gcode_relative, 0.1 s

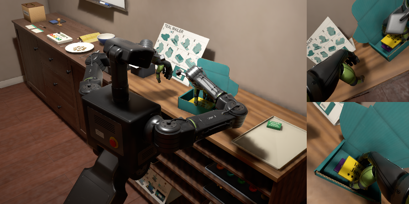R 544 -21 54, 0 0 -100, 100 4 0, 69, tips 15 3 124, 21 87 125, 4 87 125, -13 87 122, -27 85 109. L 489 185 135, 0 0 -100, -99 15 0, 47, tips 15 -16 124, 21 -78 125, 4 -78 125, -13 -79 121, -27 -80 109. Base. Camera -675 -811 878, 64 59 -50, 67 -74 -1

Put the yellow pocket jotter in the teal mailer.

T1 G91 G1 X-0.7 Y-0.4 Z-7.2 A0.0 B0.0 C0.0 S54.9
